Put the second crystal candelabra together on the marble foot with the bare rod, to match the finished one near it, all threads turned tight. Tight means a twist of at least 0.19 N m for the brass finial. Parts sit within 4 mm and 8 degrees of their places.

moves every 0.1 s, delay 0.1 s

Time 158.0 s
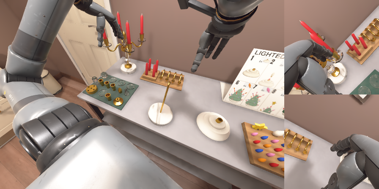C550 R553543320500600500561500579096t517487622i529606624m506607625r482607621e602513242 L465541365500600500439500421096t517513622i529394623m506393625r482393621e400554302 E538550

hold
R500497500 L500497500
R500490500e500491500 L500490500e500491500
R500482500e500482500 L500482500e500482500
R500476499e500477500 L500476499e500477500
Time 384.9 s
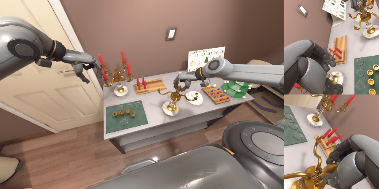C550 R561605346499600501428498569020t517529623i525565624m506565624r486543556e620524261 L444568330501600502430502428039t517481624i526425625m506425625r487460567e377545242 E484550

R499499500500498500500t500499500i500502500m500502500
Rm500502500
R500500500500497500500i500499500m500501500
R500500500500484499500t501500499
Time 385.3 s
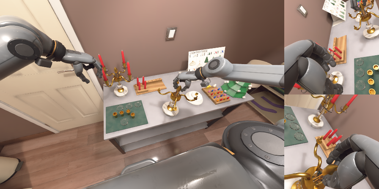C550 R560605346498600501426498567024t516527624i525567624m506567624r486543556e620524262 L444568330501600502430502428039t517481624i526425625m506425625r487460567e377545242 E484550

R501500500500469499500
R501501500500458500500
R501500500500451500500t500499500r500499502
R501500500500448500500i500501500r500499505
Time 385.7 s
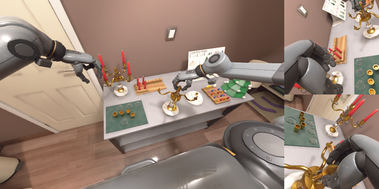C550 R561605346499600500403499524023t517527623i525566624m506567624r486543556e618528272 L444568330501600502430502428039t517481624i526425625m506425625r487460567e377545242 E484550

R501500501500448500500i500502500r500497506e484508543
R500500500500447500500t500499501r500498506
R500499501501447499500m500501501r500499505
R501501500500448498500m500501500r500500504
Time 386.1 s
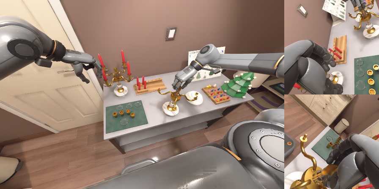C550 R561605346498600500415498447025t517525623i525567624m506567624r487540563e611531289 L444568330501600502430502428039t517481624i526425625m506425625r487460567e377545242 E484550

R501500500500448498500
R500501500500447498500
R500501501500447498500r500500501e476500525
R500500501500447498500
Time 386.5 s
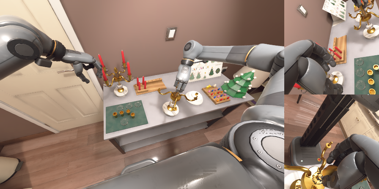C550 R561605346499600499478498403026t517525624i525568624m506568624r487540566e601533302 L444568330501600502430502428039t517481624i526425625m506425625r487460567e377545242 E484550

R500500500501448499500
R500500500501448499500e488491508
R501500500501448498500
R500500500501448498500
